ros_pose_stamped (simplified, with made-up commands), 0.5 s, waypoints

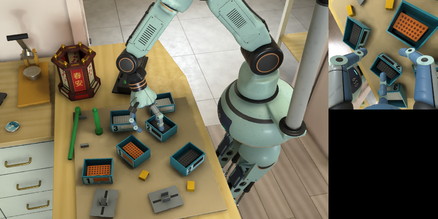R 396 79 110, -23 34 -91, 49 -77 -41, 81, tips 0 -49 147, 42 24 147, -42 24 147. Base. Camera 524 940 1046, -14 -70 -70, -98 19 1
pose: {position: {x: 0.3959, y: 0.0787, z: 0.1101}, orientation: {x: -0.938, y: -0.275, z: 0.066, w: 0.198}}
gripper: {position: 0.0810}
thumb: {thumb_x: 0.0000, thumb_y: -0.0493, thumb_z: 0.1467}
index: {index_x: 0.0418, index_y: 0.0244, index_z: 0.1470}
middle: {middle_x: -0.0415, middle_y: 0.0237, middle_z: 0.1469}
base: {forward: 0.0000, left: 0.0000, turn_left: 0.000}

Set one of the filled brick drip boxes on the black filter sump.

pose: {position: {x: 0.4467, y: 0.1162, z: 0.1022}, orientation: {x: -0.955, y: -0.287, z: 0.023, w: 0.066}}
gripper: {position: 0.0965}
thumb: {thumb_x: 0.0000, thumb_y: -0.0555, thumb_z: 0.1464}
index: {index_x: 0.0486, index_y: 0.0280, index_z: 0.1466}
middle: {middle_x: -0.0488, middle_y: 0.0283, middle_z: 0.1465}
base: {forward: 0.0000, left: -0.0001, turn_left: 0.000}
